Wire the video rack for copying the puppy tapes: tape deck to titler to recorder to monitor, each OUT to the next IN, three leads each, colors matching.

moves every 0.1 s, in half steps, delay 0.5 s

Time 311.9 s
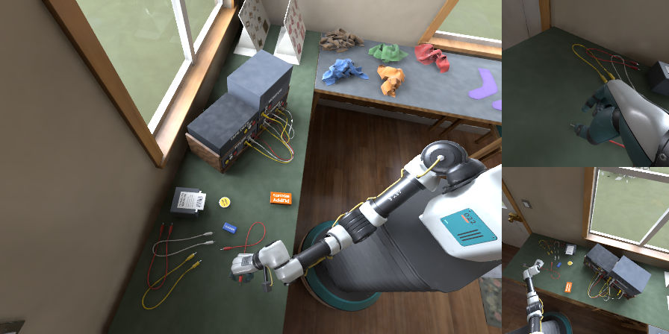C561 R496744262495593463401500515015t515526625i515568626m506543574r490540566l479539560e599701303

Ri500504499
hold
hold
R500490519496496501500t500511502i500495502
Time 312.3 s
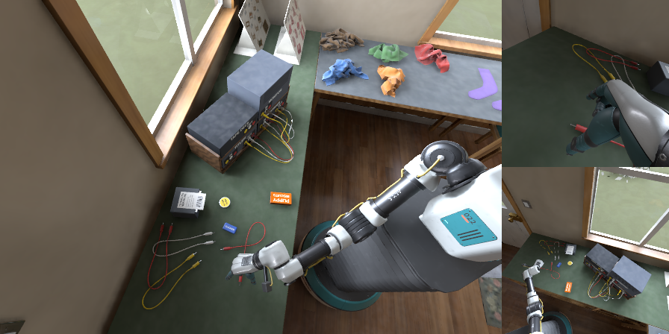C561 R496744262495593463401500515063t515493625i515600626m506543574r490540566l479539560e599701303

R497484539490492499500t500517501i500484500
R499476568483486500500t500515498
R505476576478482503500t500510493i500489494
R508504560484484503500t501511487i501487483
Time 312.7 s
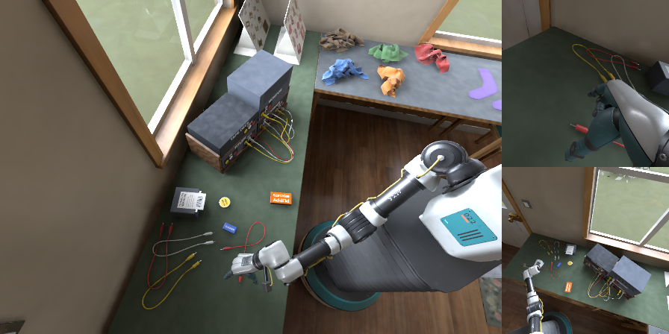C561 R496744262495593463401500515072t515488623i515605624m506543574r490540566l479539560e599701303

R506536530491490501500t501510485i501488484
R504550506t501512489i501490490
R504540499t501512494i501491497
R503518499t501510498i501490500
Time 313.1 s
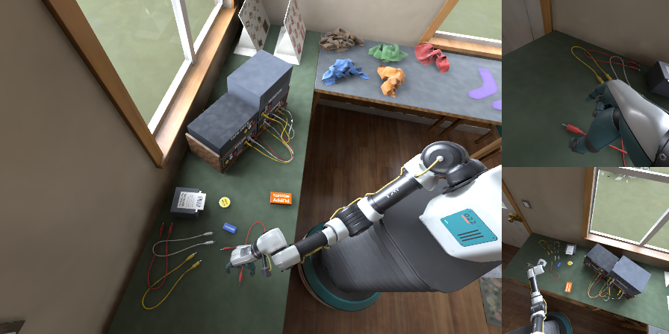C561 R496742270497590456400501509047t515504623i515589624m506543574r490540566l479539560e599703309

R504506499t501508499i501495500
Rt500502500i500499500
Rt499497500i500498499m500500499r500500499l500500499
Rt500499500i500498500m500501500r500500501l501500500
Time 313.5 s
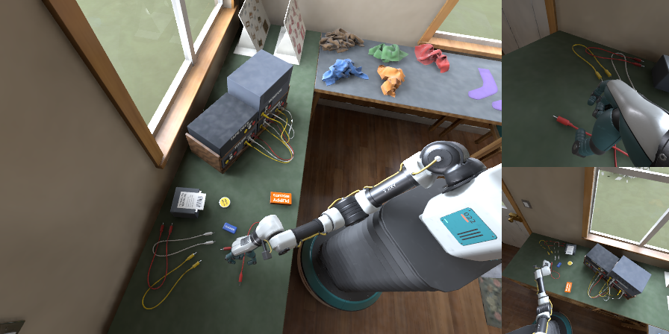C561 R497748276499587450400501502026t516518608i516575608m506543574r490540566l479539560e600707319

Rt500502500i500498500
Rt500502500m500500501r500500501
R501500490
R499516461499498502500t500501499i500498499r500500499
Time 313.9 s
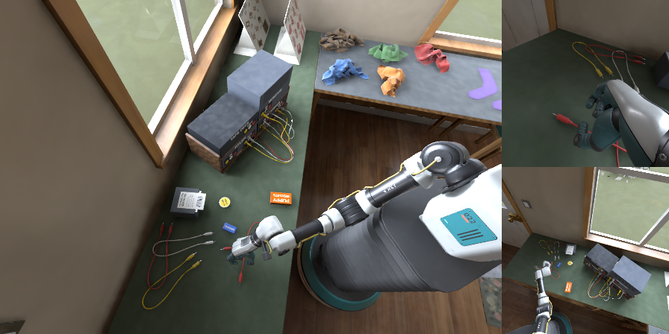C561 R497750276499587450400501502014t517526607i517568608m506543574r490540566l479539560e600707319

R498532440t501504498i501495498m500500498r500500498l500500498
R500546441t500501500i500499500m500500499r500500499l500500499
R500548460i500501501m500500501l499500500
R502544482t500499501m500500501r500500501l500500501
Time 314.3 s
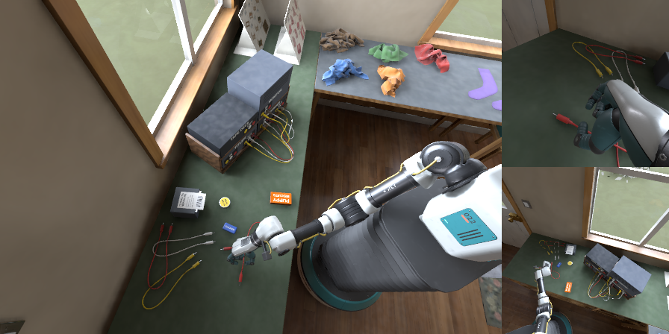C561 R497750276499587450400501502013t517527607i517566608m506544574r490540567l479539560e600707319

R501532496
R504524501
R502514501
R501508498
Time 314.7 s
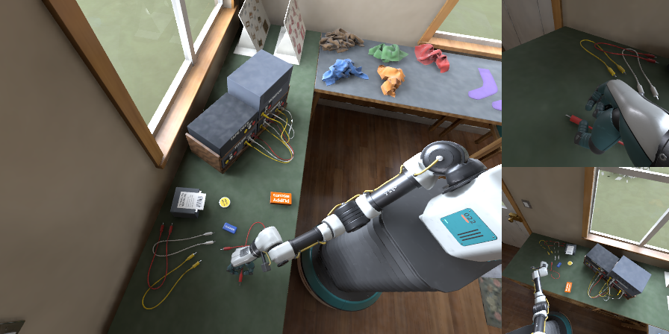C561 R496757266499587450400500501010t517529606i518564607m506543573r490540565l479539559e598704313

R501504498
hold
hold
Rt500502500i500498500
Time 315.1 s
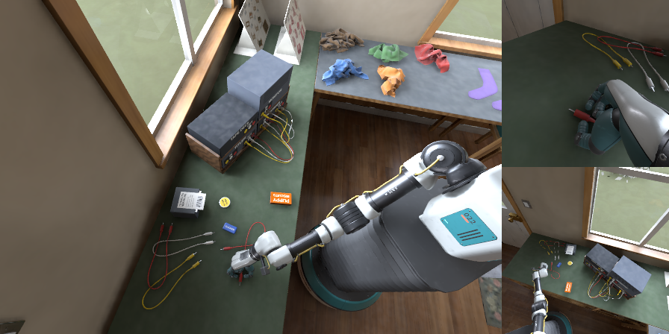C561 R496764265499586450400500501011t517528606i518565608m506543574r490540566l479539559e596702311

Rt500505500i500495500
hold
Ri501495500
Ri501495500
Rt499502500i500495500
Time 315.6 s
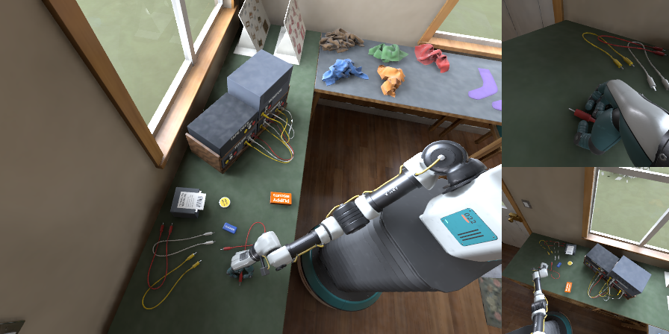C561 R496764265499586450400500502011t518528606i518565608m506543574r490540566l479539559e595701310

Rt499497500i500498500
Rt500501499i500498499
Rt500505498i501495497m500500497r500500497l500500498
Rt501509496i502493495
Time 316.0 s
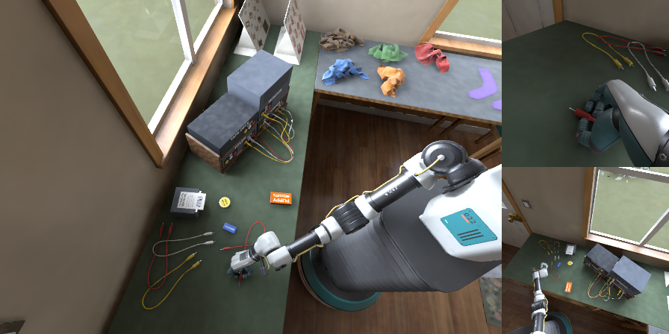C561 R496764265499586450400500502004t518532606i518560608m506543574r490540566l479539559e595701310

Rt501509497i502492496m500500497r500500497l501500497
Rm500500497r500500497
Rt500505499i500494498m500500497r500500497l501500498
Rt500507498i500493497m500500497r500500497l500500498
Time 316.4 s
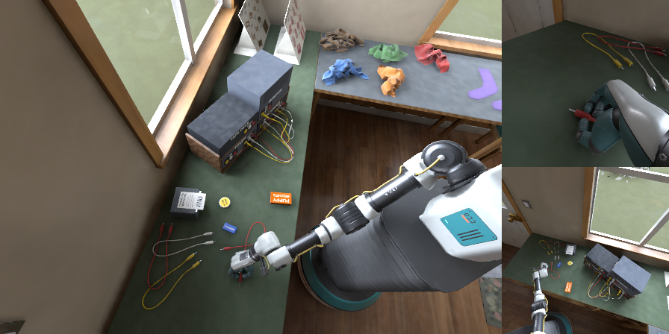C561 R496764265499586450400500502003t518532606i518557608m507543574r490540566l479539559e595701310

Rt500508497i500492496m500500497r500500497l500500498
Rt501508496i502491495m500500497l500500498
R504494501m500500497r500501498l500501498
R498470506494502500500m500500497l500501498
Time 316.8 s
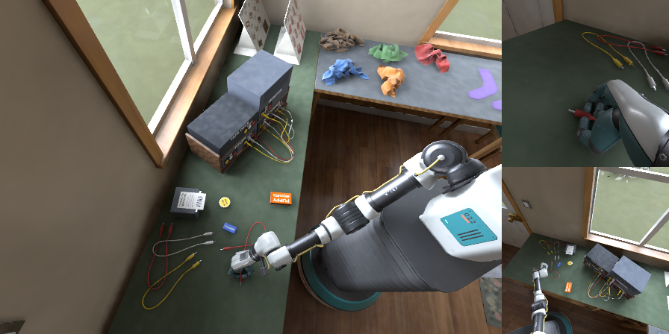C561 R496765265499587450400500502000t518534605i520556607m507543570r490540562l479539557e595701310

R492440510489506502500m500501498r499501498
R485404514482510504500t500505498i499494497m500501498r499501498l500501498
R484386515477512505500t500503499i499496498m500501499l500501499
R481374519475514504500r500502499
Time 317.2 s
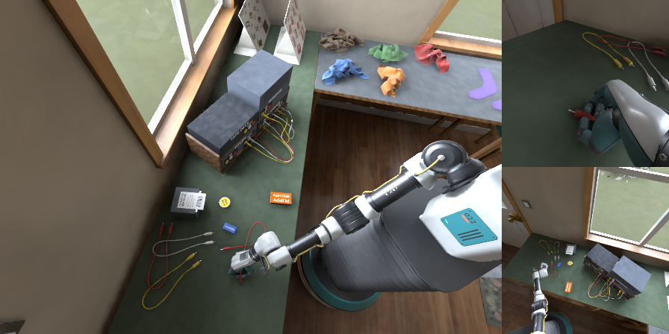C561 R496764265499587450400500502000t518535606i519556607m507544566r491540559l479539554e595701310

R481374519476514502500
R481376519478516503500t501503498
R481374517478516503500m500500501
R481374517478516503500
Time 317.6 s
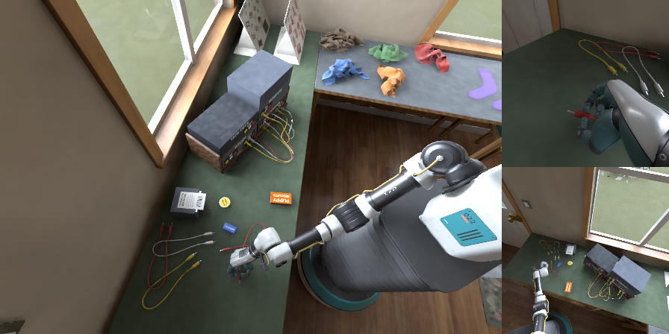C561 R494756267496583445400499505001t518535606i520556608m507544563r490541557l479541552e597704313

R481372519478518501500
R481376519478518501500
R481378517480518501500
R481376517480518501500
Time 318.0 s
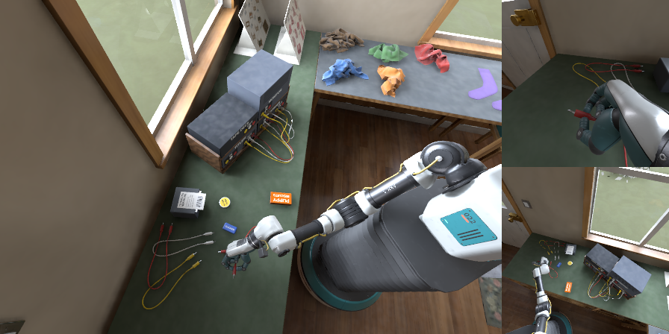C561 R490732270489573433401499515001t517534606i519556608m507545563r490542556l478541551e598705317

R481376517481518500500
R484376515479518499500
R484374515479516499500
R487376512481516500500
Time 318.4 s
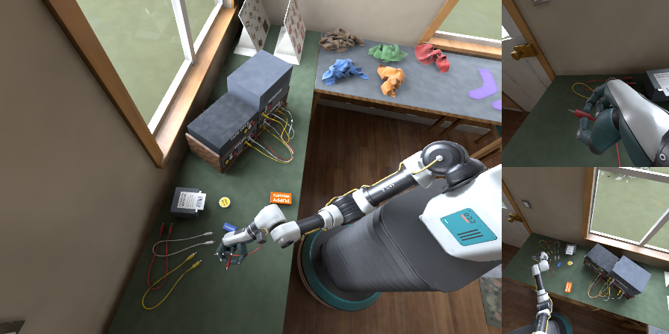C561 R486708273480563425404501527001t518534606i519556608m507545564r490542556l478541551e595704319

R488374510481516500500
R490374509481516500500
R493374508481514500500
R495372507481514500500
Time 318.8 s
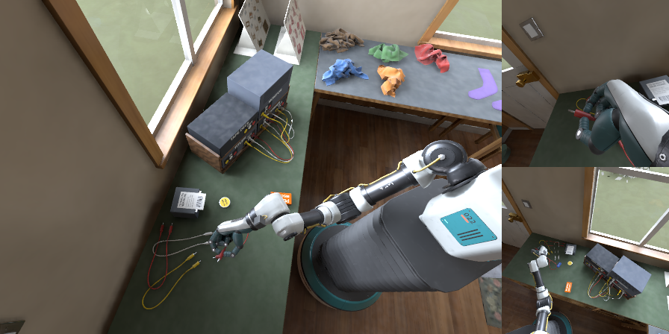C561 R481685276470553420408505538001t518534606i519556608m507545564r490542556l478541551e588698318

R496374505482514498500
R499372502482514498500
R500376500482514498500
R503392499484512498500
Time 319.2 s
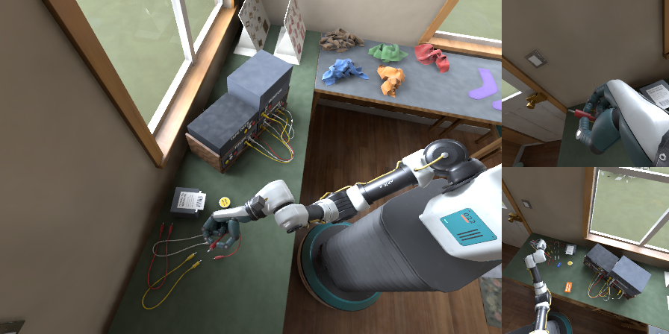C561 R478661279462542418412511546001t518534606i519556608m507545564r490542556l478541551e581689316

R503410499488510498500
R504434499492506497500
R504452499494504498500
R504474499
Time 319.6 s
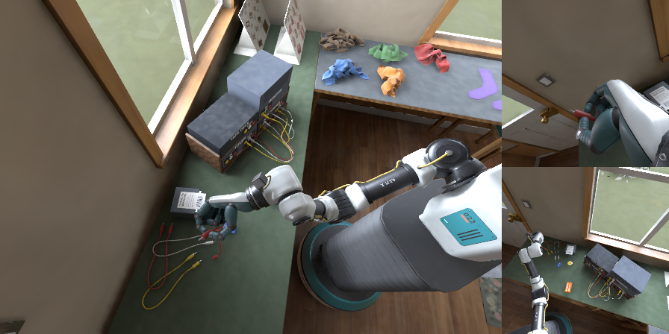C561 R476637280455532417417518552001t518534606i519556608m507545564r490542556l478541551e574677312

hold
hold
hold
hold
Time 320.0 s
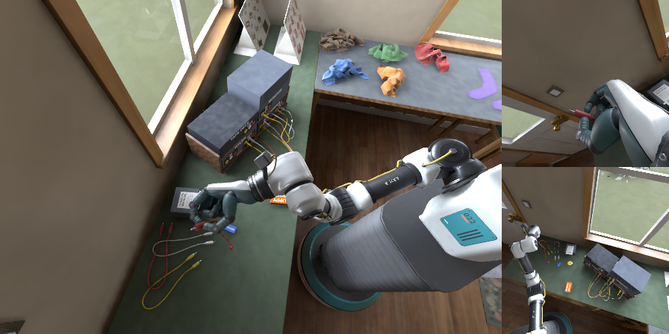C561 R476620280450526418421525556001t518534606i519556608m507545564r490542556l478541551e570665309

hold
R505496498
hold
hold
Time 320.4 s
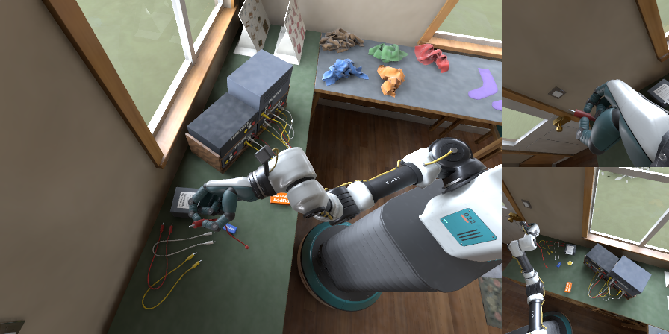C561 R476617280449525418421526556001t518534606i519556608m507545564r490542556l478541551e570663308

hold
B499499499
B495496495
R504496499 B488489487
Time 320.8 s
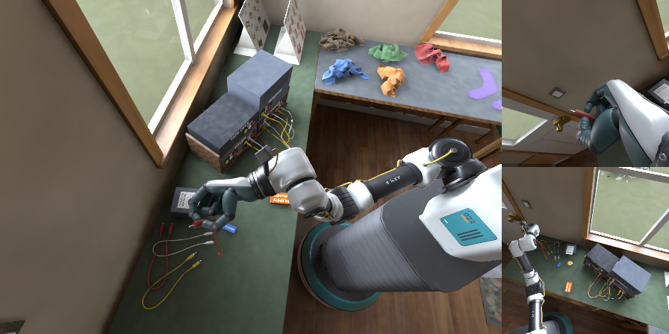C561 R476617280449525418421526556001t518534606i519556608m507545564r490542556l478541551e570663308

B480482478
B473475470
B468471465
B466469463
